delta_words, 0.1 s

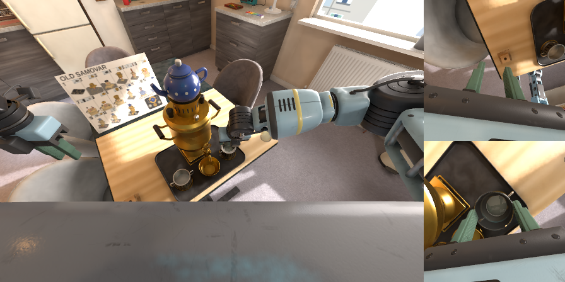R 77 496 354, -3 94 34, 100 0 10, 65. L -384 325 188, 0 100 0, 100 0 2, 34. Base. Head 0 54. Camera 1376, 0 81 58, 100 0 0

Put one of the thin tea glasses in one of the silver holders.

R down 3 tipaway 0 close 2 L right 0 tipaway 0 B500500500
